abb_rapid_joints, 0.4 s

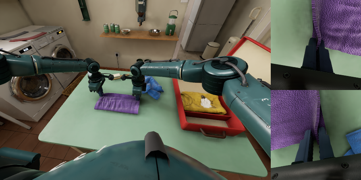R joints 89 -5 -114 59 101 -69 -28, 508 58 28, 1 0 -100, 100 1 1, 12. L joints 93 47 -116 87 93 -67 -52, 503 290 26, 0 1 -100, -100 1 0, 3. Torso joints 378. Base. Head 9 46. Camera 109 12 507, 69 10 -72, 15 -99 0
T_ROB_R: MoveAbsJ [88.8,-5.2,-113.7,58.8,101.3,-68.9,-28.5], vmax, fine, tool0;
T_ROB_R: g_MoveTo 11.6;
T_ROB_L: MoveAbsJ [92.9,46.8,-116.3,86.5,93.0,-66.5,-51.6], vmax, fine, tool0;
T_ROB_L: g_MoveTo 2.6;
Set_torso [377.6];
Set_base [0.0,0.0,0.0];
Set_head [8.6,45.8];

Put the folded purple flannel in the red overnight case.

T_ROB_R: MoveAbsJ [88.3,-5.3,-113.3,57.3,101.5,-69.0,-29.8], vmax, fine, tool0;
T_ROB_R: g_MoveTo 19.6;
T_ROB_L: MoveAbsJ [92.7,46.2,-116.1,85.4,93.3,-66.7,-52.2], vmax, fine, tool0;
T_ROB_L: g_MoveTo 19.6;
